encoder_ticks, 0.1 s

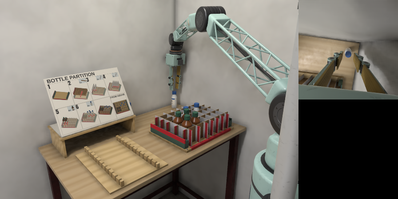R joints 23 60 50 2 67 -24, 1007 -415 168, 6 0 -100, 0 -100 0, 48. Torso joints 147. Camera -199 757 620, 75 -58 -31, -62 -78 -4
2315,2736,2614,2065,2809,1774,48,147

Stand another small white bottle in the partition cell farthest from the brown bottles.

2315,2737,2617,2065,2805,1774,48,147
